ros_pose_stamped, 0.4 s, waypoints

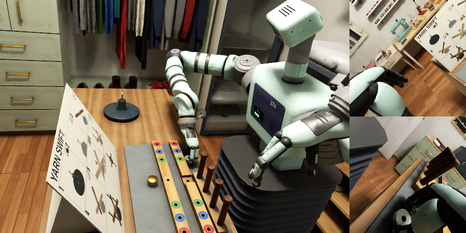R 336 -30 20, 0 0 -100, -1 100 0, 30, tips 13 18 105, 18 64 106, 3 57 105. L 380 433 371, 0 0 -100, -100 0 0, 81, tips 13 10 103, 18 -89 104, 3 -90 105. Base. Camera 647 684 626, -27 -83 -50, -96 24 13
right_pose: {position: {x: 0.3355, y: -0.0295, z: 0.0202}, orientation: {x: 0.003, y: -1.000, z: -0.001, w: 0.000}}
right_gripper: {position: 0.0297}
right_thumb: {thumb_x: 0.0127, thumb_y: 0.0180, thumb_z: 0.1045}
right_index: {index_x: 0.0175, index_y: 0.0637, index_z: 0.1057}
right_middle: {middle_x: 0.0034, middle_y: 0.0569, middle_z: 0.1054}
left_pose: {position: {x: 0.3804, y: 0.4325, z: 0.3706}, orientation: {x: 0.708, y: -0.707, z: 0.000, w: 0.002}}
left_gripper: {position: 0.0806}
left_thumb: {thumb_x: 0.0127, thumb_y: 0.0103, thumb_z: 0.1033}
left_index: {index_x: 0.0178, index_y: -0.0890, index_z: 0.1043}
left_middle: {middle_x: 0.0035, middle_y: -0.0895, middle_z: 0.1052}
base: {forward: 0.0000, left: 0.0000, turn_left: 0.000}

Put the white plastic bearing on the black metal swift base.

right_pose: {position: {x: 0.3361, y: -0.0304, z: 0.0221}, orientation: {x: 0.003, y: -1.000, z: 0.002, w: 0.000}}
right_gripper: {position: 0.0273}
right_thumb: {thumb_x: 0.0127, thumb_y: 0.0179, thumb_z: 0.1044}
right_index: {index_x: 0.0176, index_y: 0.0555, index_z: 0.1055}
right_middle: {middle_x: 0.0034, middle_y: 0.0580, middle_z: 0.1054}
left_pose: {position: {x: 0.3809, y: 0.4323, z: 0.3707}, orientation: {x: 0.708, y: -0.707, z: 0.000, w: 0.002}}
base: {forward: 0.0001, left: 0.0001, turn_left: 0.000}
